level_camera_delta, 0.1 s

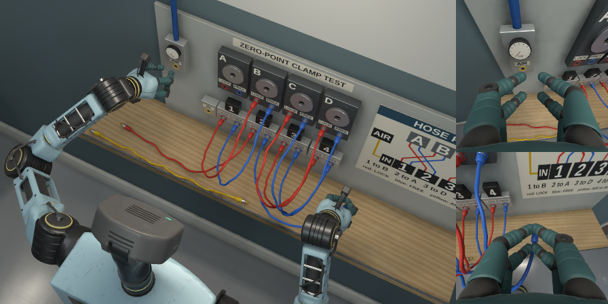R 316 1323 663, 41 67 62, 84 -1 -55, 0, tips 19 -3 131, 19 6 133, -19 6 132, -19 -5 131. L -149 1235 1006, 49 53 69, 82 0 -58, 17, tips 19 17 131, 19 -16 131, -19 -17 131, -19 17 131. Base. Camera 1559, 2 85 53, 100 -2 0

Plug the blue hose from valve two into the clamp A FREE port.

R471443513499480502501t500532475i500452454m500456458r500544458 L500500500500500500501t500500500i500500500m500500500r500500500
